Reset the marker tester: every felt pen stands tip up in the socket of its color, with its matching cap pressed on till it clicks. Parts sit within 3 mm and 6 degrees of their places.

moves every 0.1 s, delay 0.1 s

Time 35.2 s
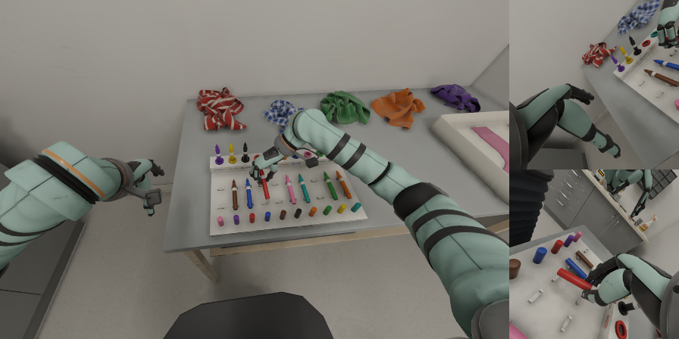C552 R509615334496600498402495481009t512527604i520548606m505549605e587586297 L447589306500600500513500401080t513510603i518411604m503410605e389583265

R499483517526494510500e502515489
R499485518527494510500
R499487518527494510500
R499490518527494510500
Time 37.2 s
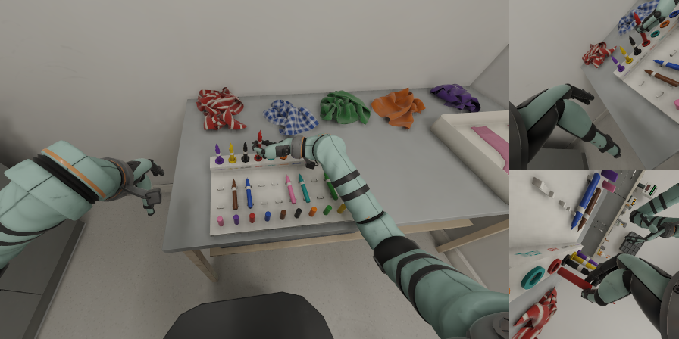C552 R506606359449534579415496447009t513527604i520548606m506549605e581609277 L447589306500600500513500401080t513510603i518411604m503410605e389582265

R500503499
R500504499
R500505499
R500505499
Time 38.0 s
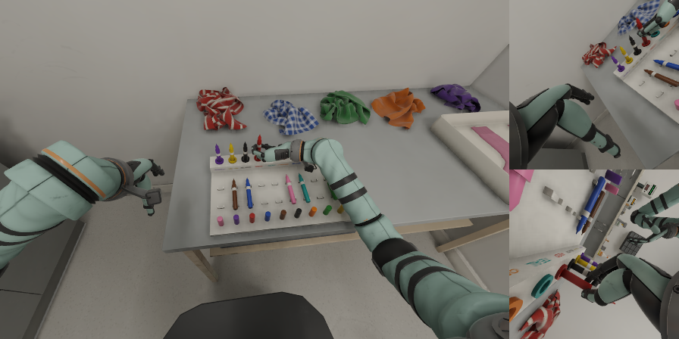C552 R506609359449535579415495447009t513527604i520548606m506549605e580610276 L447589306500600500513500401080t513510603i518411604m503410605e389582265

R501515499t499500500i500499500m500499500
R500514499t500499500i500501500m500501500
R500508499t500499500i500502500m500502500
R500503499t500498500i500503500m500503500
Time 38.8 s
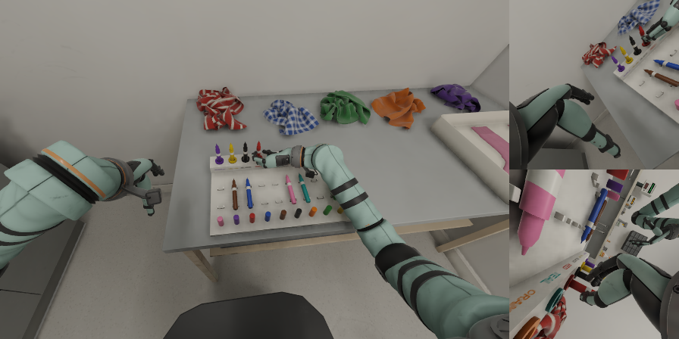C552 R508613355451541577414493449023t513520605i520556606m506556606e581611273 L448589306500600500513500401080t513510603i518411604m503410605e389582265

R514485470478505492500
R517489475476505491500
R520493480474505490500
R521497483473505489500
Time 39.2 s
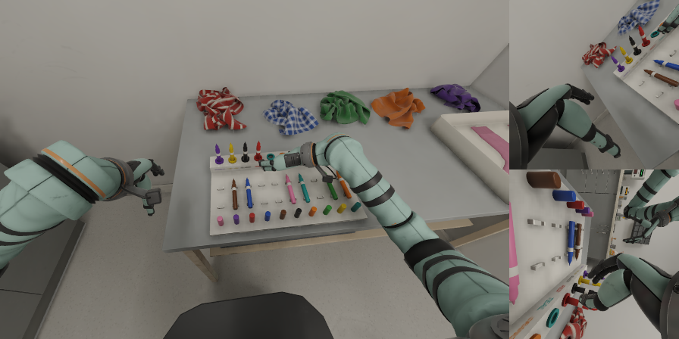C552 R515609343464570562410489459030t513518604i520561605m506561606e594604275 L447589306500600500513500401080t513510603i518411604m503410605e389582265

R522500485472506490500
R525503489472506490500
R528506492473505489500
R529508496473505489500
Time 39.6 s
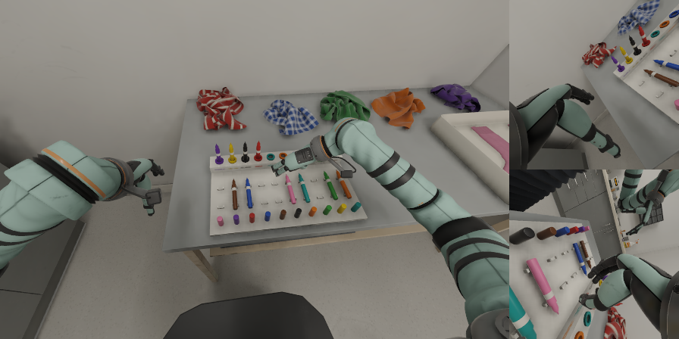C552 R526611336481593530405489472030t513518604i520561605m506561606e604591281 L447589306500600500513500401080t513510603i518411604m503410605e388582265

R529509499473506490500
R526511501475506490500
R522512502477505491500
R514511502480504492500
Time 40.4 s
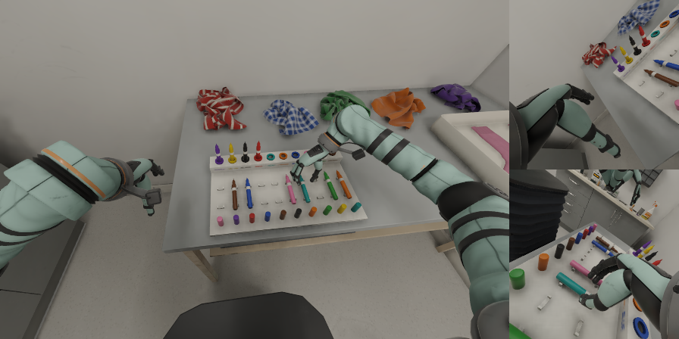C552 R542620335503597474401500487030t513518604i520561605m506561606e603578291 L447589306500600500513500401080t513510603i518411604m503410605e388582265

R500498499500500500500
hold
R500499499
hold
hold
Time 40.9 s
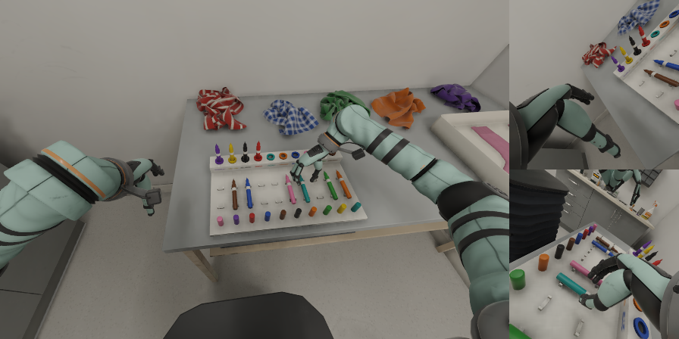C552 R542620335503597474401500487030t513518604i520561605m506561606e603578292 L447589306500600500513500401080t513510603i518411604m503410605e388582265

R500507499t500504500i500496500m500494499
R499515499
R499515499i500496500m500494499
R500511499t500503500i500496500m500495500
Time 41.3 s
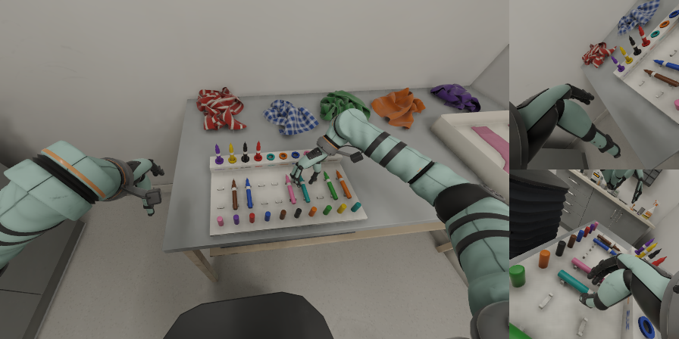C552 R541624335503596474401500487024t513521604i520558605m506556605e602579291 L447589306500600500513500401080t513510603i518411604m503410605e388582265

R500505499i500496500m500496500
Rt500503500i500495500m500496500
Rt500503500i500495500m500495500
R500499499t500503500i500495500
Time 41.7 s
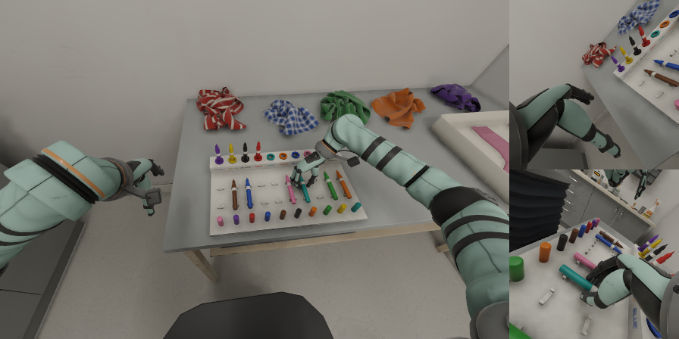C552 R541627335503597474401500487016t513524604i520553605m506551605e601581291 L447589306500600500513500401080t513510603i518411604m503410605e388582265

Rt500503500i500495500m500495500
Rt500498500i500495500m499500500
Rt500502499i499499499m499498499
R501498499t500507498i499498498m499497498
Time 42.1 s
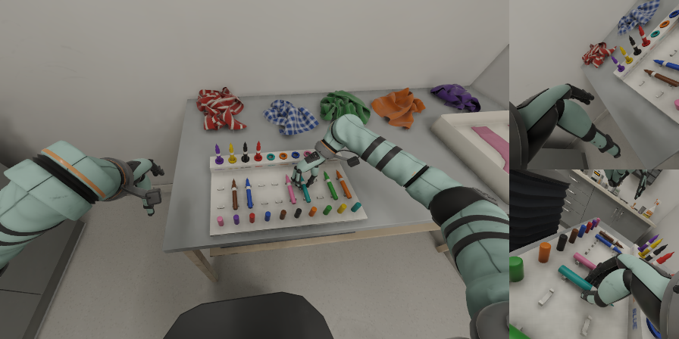C552 R541627336503597474401500487011t513525604i521549606m506548606e601581291 L447589306500600500513500401080t513510603i518411604m503410605e389582265

R501492499t501511497i498496498m500495498
R500486499501500500500m500495498
R498479499507499502500e506498496
R496474500514497505500
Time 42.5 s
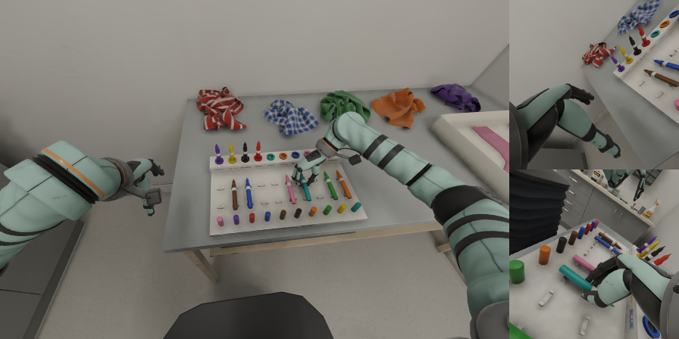C552 R541624335503597475401500487010t513526604i520549605m506548605e602580291 L447589306500600500513500401080t513510603i518411604m503410605e388582265

R492475503519495507500
R486477507522494508500t500509498
R482480511525494509500
R480482514526494510500
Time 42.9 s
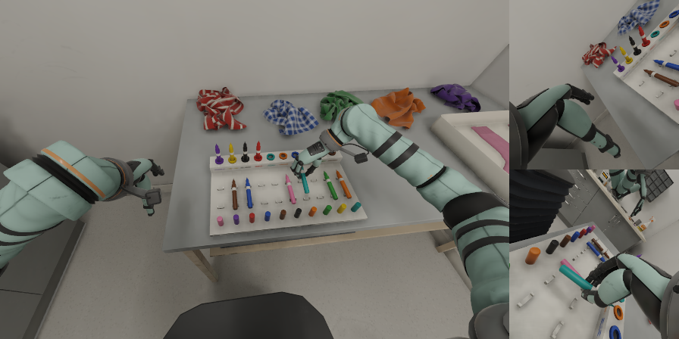C552 R537614338495600502402495480010t513526604i519549605m506548605e605581288 L447589306500600500513500401080t513510603i518411604m503410605e388582265

R480485515526494510500
R480488515526494510500
R480490516527494510500
R480492516527494510500
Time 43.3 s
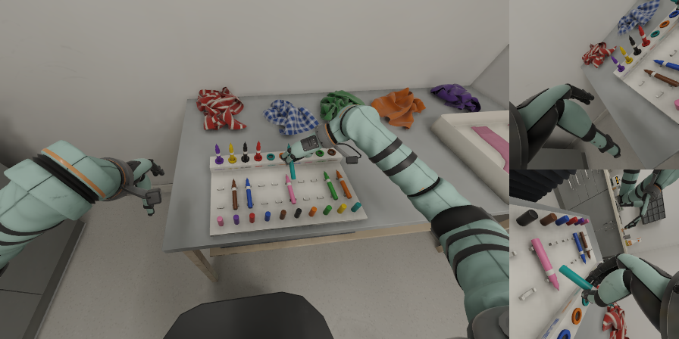C552 R528608346478590538406491468010t513526604i519549605m506548605e602588285 L447589306500600500513500401080t513510603i518411604m503410605e388582265

R481495516527494510500
R483498516527494509500
R487500515526494509500
R491501514524495509500e475524487
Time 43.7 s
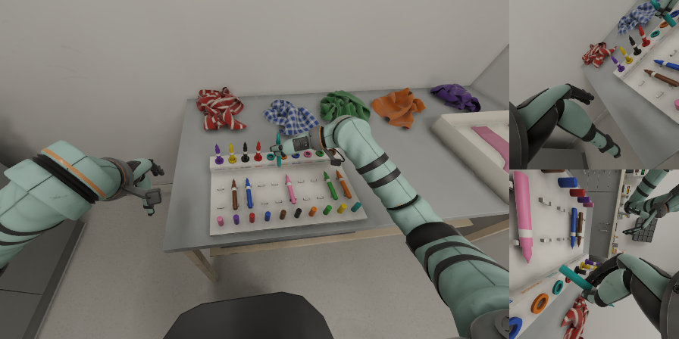C552 R520605355462564567411493456010t513526604i519549605m506548605e594600281 L447589306500600500513500401080t513510603i518411604m503410605e388582265

R495502510521496508500e478521487
R499501505517496506500e484515489
R500500501510498504500e491509494
R500499500504500501500
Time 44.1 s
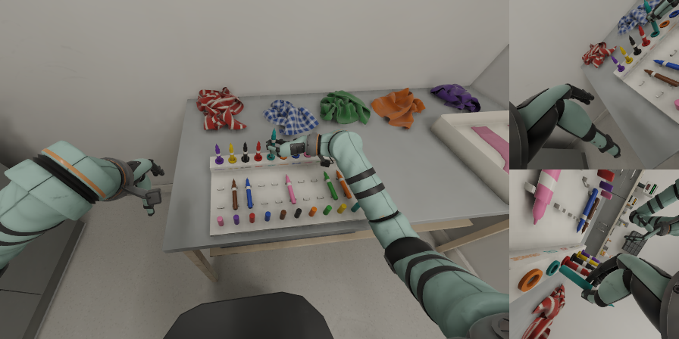C552 R517605361450535579415498448010t513526604i519549605m506548605e585608276 L447589306500600500513500401080t513510603i518411604m503410605e389582265

R500499499
hold
hold
hold
R499502498504500500500
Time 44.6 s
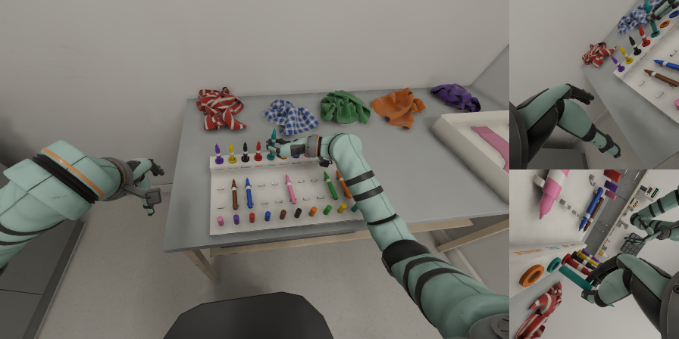C552 R517605361450532580415499448010t513526604i519549605m506548605e585609275 L447589306500600500513500401080t513510603i518411604m503410605e388582265

R499505498507500500500
R499505498505500500500
R500505499502500500500
R500505499
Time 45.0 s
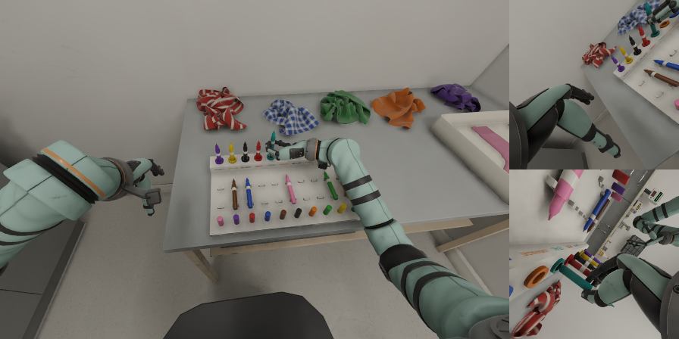C552 R516607360450527582415502448010t513526604i519549605m506548605e583611273 L447589306500600500513500401080t513510603i518411604m503410605e388582265

R500505499
hold
hold
hold
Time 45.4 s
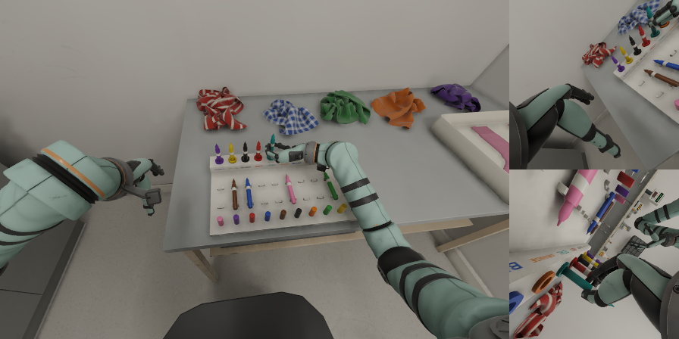C552 R516609360450526582415503448010t513526604i519549605m506548605e582612272 L447589306500600500513500401080t513510603i518411604m503410605e388582265

R500507499t500505499i500498499m500498499
R500515499t500501500i500499500m500499500
R500513499t500499500i500501500m500501500
R500508499t500499500i500502500m500502500
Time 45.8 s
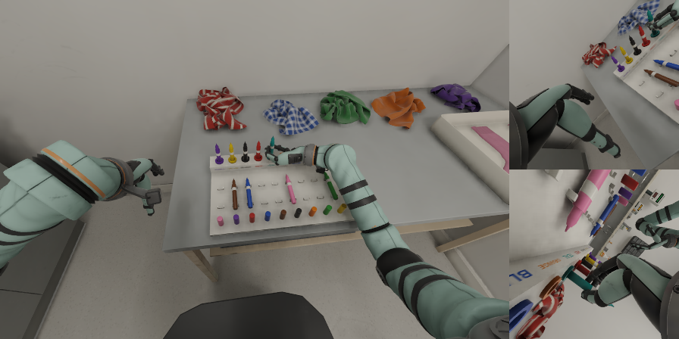C552 R516613360450526582415503447011t513525604i520549605m506548605e582613271 L447589306500600500513500401080t513510603i518411604m503410605e388582265

R500503499t500498500i500503500m500503500
R502499496499500500500t500497500i500503500m500503500
R506490485493501498500t500492500i500509500m500510500
R511481473487503495500t500494500i500509500
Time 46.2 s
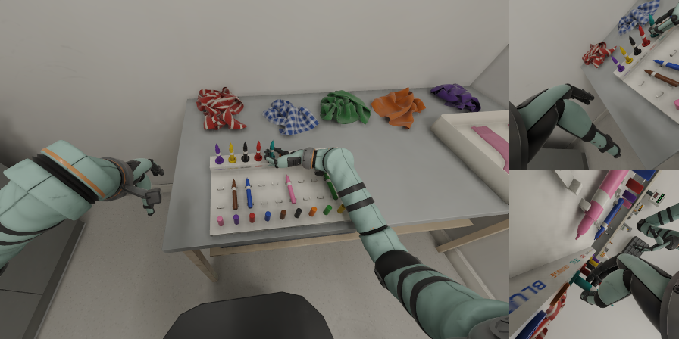C552 R517615360450527582415502448016t513523604i520552605m506551605e581613270 L448589306500600500513500401080t513510603i518411604m503410605e389582265

R515481469481505493500t500497500m500507500
R519485471477505493500e534479503
R527488477474506492500e535472508
R534492482471506491500e537466511
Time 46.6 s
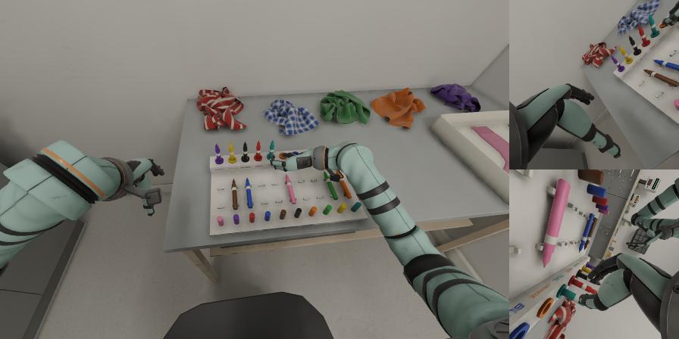C552 R523609348459552575412497454030t512518604i520560605m506560605e595608268 L447589306500600500513500401080t513510603i518411604m503410605e388582265

R539497485470506490500
R541500488471507490500
R545503492471507490500
R549506495470507491500
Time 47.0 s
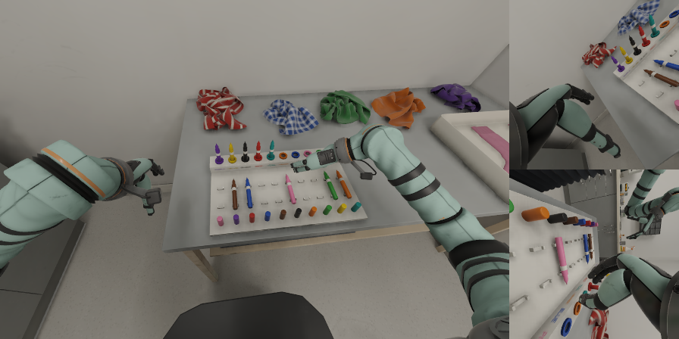C552 R540609340475584549406493465030t513518605i520561605m506560605e611592272 L447589306500600500513500401080t513510603i518411604m503410605e388582265

R550507499470507491500
R549509501471507490500
R545510503473506490500
R538511505475506491500
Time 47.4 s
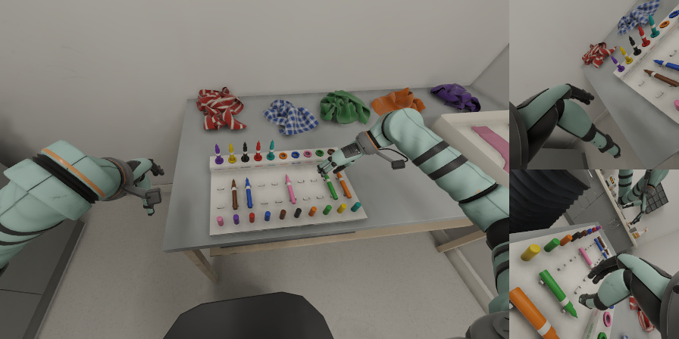C552 R561614338491599509403493479030t513518605i520561605m506560605e617577276 L447589306500600500513500401080t513510603i518411604m503410605e388582265

R525511505479505492500
R513510503483504493500
R505505501490503496500
R501500499497501498500
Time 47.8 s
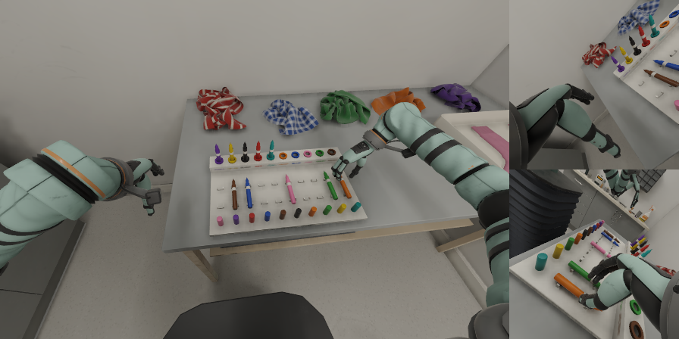C552 R574620339501597477401498487030t513518605i520561605m506560605e612572285 L447589306500600500513500401080t513510603i518411604m503410605e388582265

hold
hold
hold
hold
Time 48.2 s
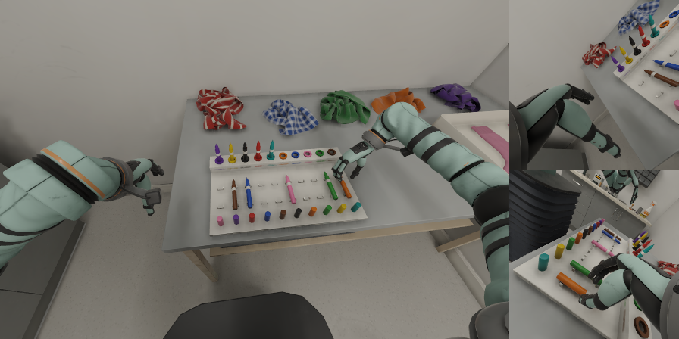C552 R574620339503597474401500488030t513518605i520561605m506560605e612572286 L447589306500600500513500401080t513510603i518411604m503410605e388582265

R498498499
R498498499
hold
hold
R499507499t500506500i500495500m500495500
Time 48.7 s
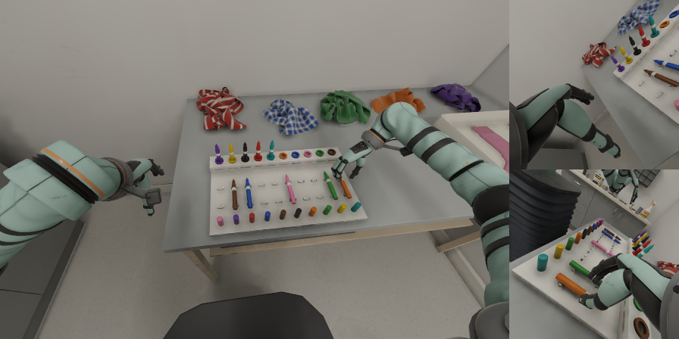C552 R574620339503597474401500488030t513518605i520561605m506560605e612572286 L447589306500600500513500401080t513510603i518411604m503410605e388582265

R499514499
R500514499i500495500m500495500
R500511499t500505500i500495500m500495500
Ri500495500m500495500
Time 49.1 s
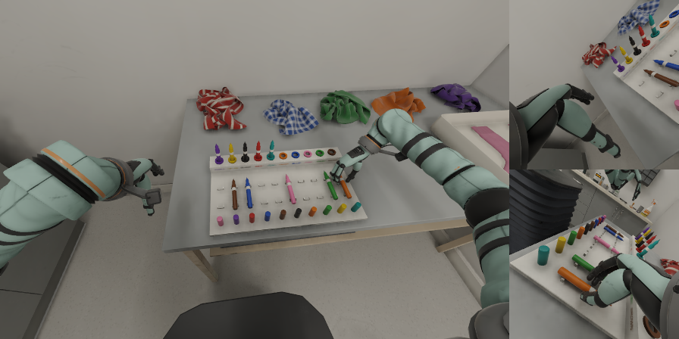C552 R574626339503596474401500488019t513524605i520556605m506555605e610575286 L447589306500600500513500401080t513510603i518411604m503410605e388582265

R500500499t500504500i500495500m500494500
Rt500505500i500495500m500494500
Rt500501500i500495500m500494500
Rt500502499i500499499m500498499
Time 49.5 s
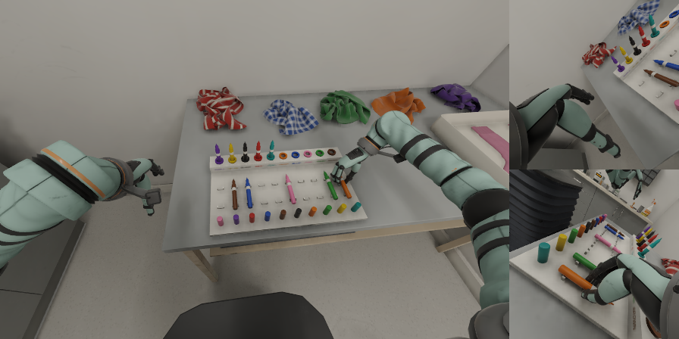C552 R574627340503597474401500488011t513527605i520550606m506550606e610576286 L447589306500600500513500401080t513510603i518411604m503410605e388582265

Rt501507498i500498499m499497498
Rt501512496i499497498m499496497
R500497499t501513496i499496498
R499492499m500495498
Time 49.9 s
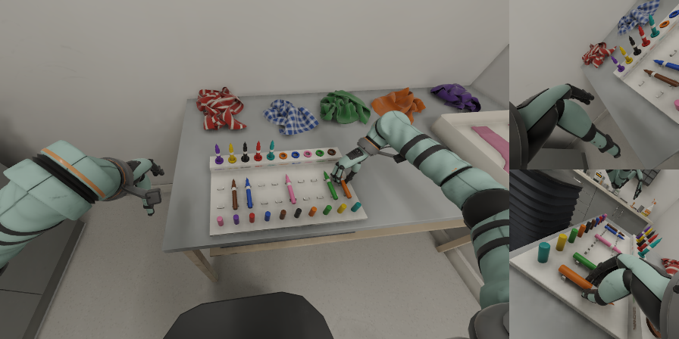C552 R574627339503597474401500488009t513528604i520550605m505549605e610576286 L447589306500600500513500401080t513510603i518411604m503410605e388582265

R499486499501500500500t501511497i499495499
R496479499508498503500t501507498i500496499m500496498
R491474499515496506500
R483474501519495507500
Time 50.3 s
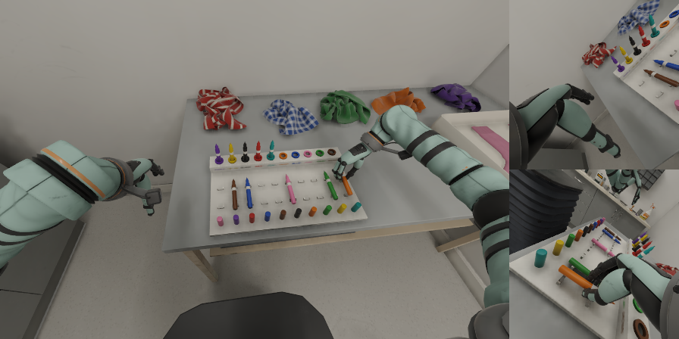C552 R573620340500598482401498486009t513528604i520550605m506549605e612574284 L447589306500600500513500401080t513510603i518411604m503410605e388582265

R474477505522495508500t500509497m499495498
R466480509525495509500t501511497i499495499
R461482512526494510500
R460485513526493510500
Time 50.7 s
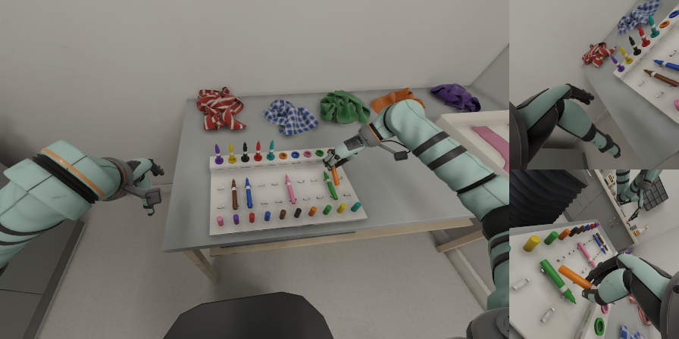C552 R560611344489598517403493476009t513528604i520550605m505549605e615576279 L447589306500600500513500401080t513510603i518411604m503410605e388582265

R460487513527493510500i499494498e481531498
R460490513527494511500
R461493513527494510500
R462496514527494510500
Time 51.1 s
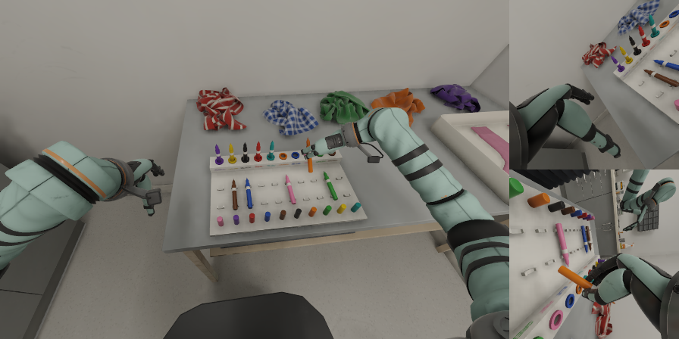C552 R542606352471581551407491463009t513528604i520550605m505549605e608589278 L447590306500600500513500401080t513510603i518411604m503410605e388583265

R465498515527494510500
R474500514526494509500
R483501512524494509500
R492502509522495508500
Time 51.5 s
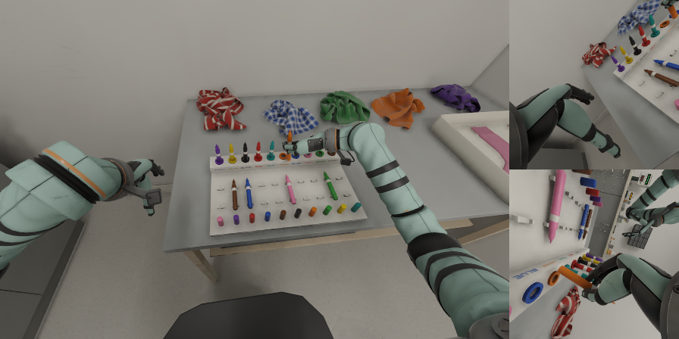C552 R529605359456551574413495452009t513528604i520550605m505549605e596602277 L447590306500600500513500401080t513510603i518411604m503410605e389583265

R498502505518497506500
R499500502510498504500t501509497i499495498
Rt501507498i499496499m500496499
R500499499501500500500
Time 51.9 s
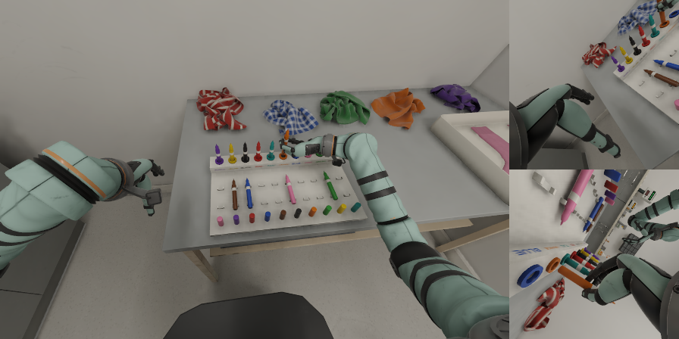C552 R527605362449531580415498447009t513528604i520550605m505549605e588608274 L447589306500600500513500401080t513510603i518411604m503410605e389583265

hold
hold
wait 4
R501498499
hold
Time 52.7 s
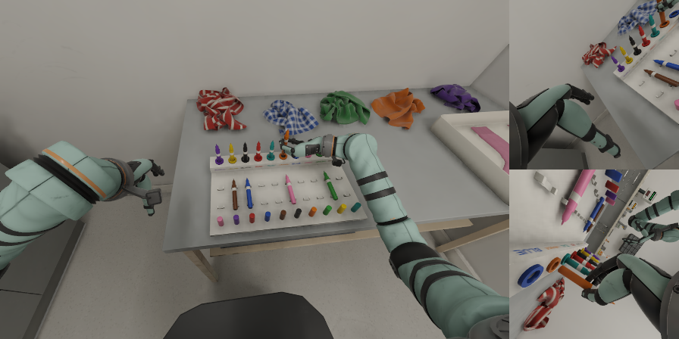C552 R527605362449530581415499447009t513528604i520550606m505549606e588609273 L447589306500600500513500401080t513510603i518411604m503410605e389583265

hold
hold
R500501499
R500503499
R501504499
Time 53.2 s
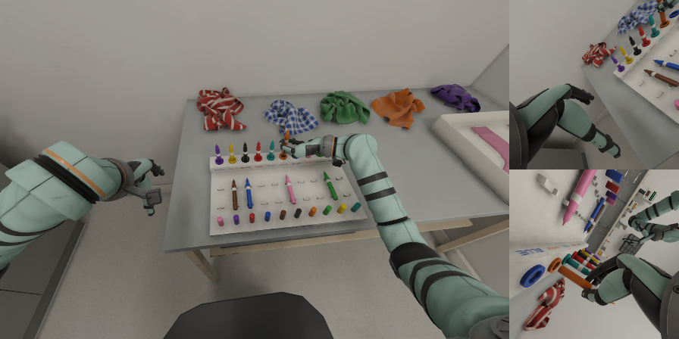C552 R527606362449530581415499447009t513528604i520550606m505549606e588609273 L447589306500600500513500401080t513510603i518411604m503410605e389583265

R500504499
R500504499
R500504499
R500502499
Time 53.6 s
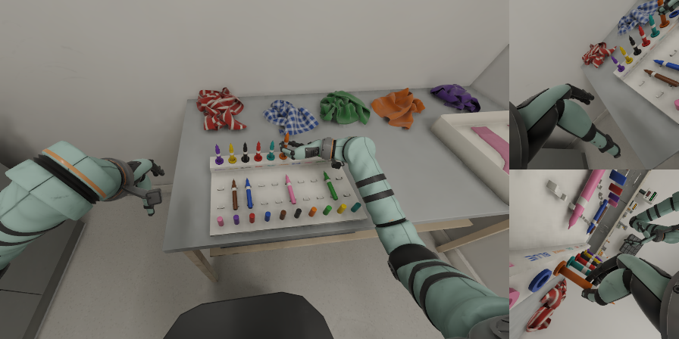C552 R528608362449530581415499447009t513528604i520550606m505549606e588609273 L447589306500600500513500401080t513510603i518411604m503410605e389583265

hold
R500499499
hold
R500500499t500506499i499497499m500497499
R500507499t500502500i500499500m500499500
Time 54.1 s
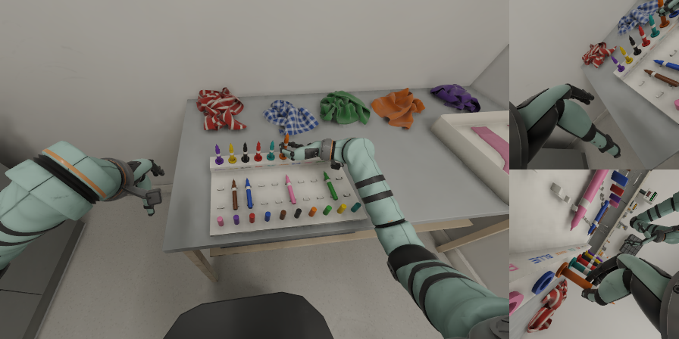C552 R528609362449530581415499447009t513528604i520550606m505549606e587610272 L447589306500600500513500401080t513510603i518411604m503410605e389583265

R500513498t500499500i500501500m500501500
R500512498i500501500m500501500
R500508499t500498500i500502500m500502500
R500504499t500498500i500503500m500503500
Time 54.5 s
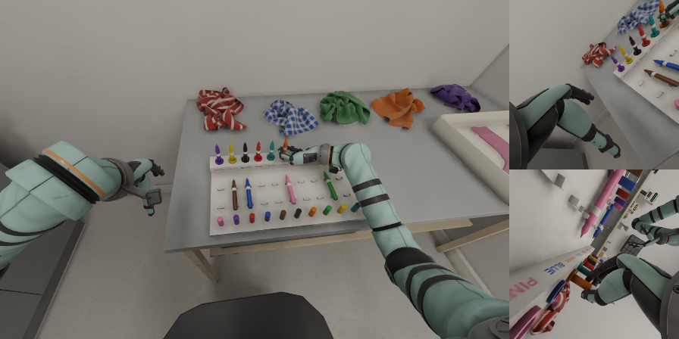C552 R528614362449530581415499447012t513526605i520551606m506550606e586611271 L447589306500600500513500401080t513510603i518411604m503410605e389583265

R501499497499501499500t500495500i500506500m500507500
R506489485493502497500t500492500i500509500m500510500
R510481472487503495500m500507499
R507481468482504494500t500496499
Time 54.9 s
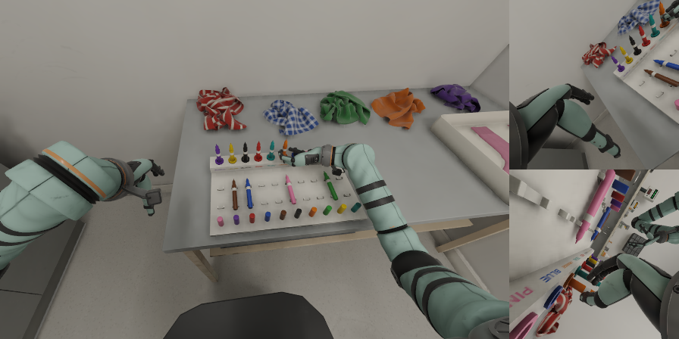C552 R530613358452538579414498449026t512520605i520558606m506559606e589611269 L448590306500600500513499401080t513510603i518411604m503410605e389583265

R500485469478505493500e526482503
R488489472474505491500e518479515
R476493474472506490500
R468497476472506490500
